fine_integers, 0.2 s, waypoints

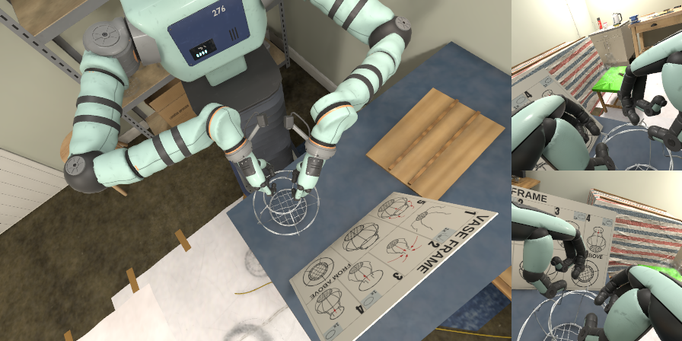R 447 -19 1047, 11 43 -90, 94 -34 -4, 6, tips 15 26 90, 15 54 92, 5 36 62. L 483 16 1046, -15 -42 -90, -89 46 -6, 5, tips 14 -27 90, 15 -52 92, 5 -36 62. Base. Camera 663 -32 1652, -40 -3 -92, 40 89 -20
44684,-1853,104739,-23031,-15973,-4974,583,1476,2644,9037,1478,5367,9176,477,3608,6212,48284,1567,104552,14184,-23618,4066,510,1422,-2652,9029,1521,-5199,9188,534,-3644,6208,0,0,0

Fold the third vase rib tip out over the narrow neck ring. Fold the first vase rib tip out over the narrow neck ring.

44648,-2254,104218,-22882,-16172,-4939,125,1476,2945,9037,1578,4967,9176,469,3626,6242,48254,1306,104015,14396,-23513,4131,0,1422,-3052,9029,1521,-4699,9188,533,-3668,6156,-2,-5,-1
